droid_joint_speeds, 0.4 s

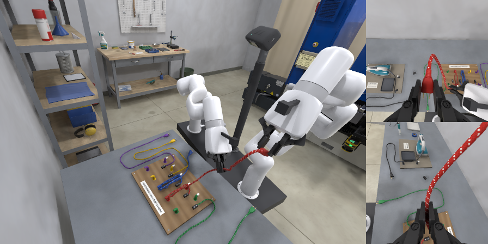R joints 35 34 41 72 -20 34 -19, 390 365 341, 19 72 -67, 98 -6 21, 6. L joints 12 -37 -22 94 -13 82 -3, 381 499 559, 61 11 -79, 17 -98 0, 23. Camera 769 698 858, -41 -72 -56, -89 45 8

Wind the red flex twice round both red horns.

[-0.50, -0.52, 0.43, 1.14, 0.35, -0.40, 0.05, 1.00, 0.01, -0.46, 0.08, 1.02, 0.01, -0.45, -0.04, 1.00]
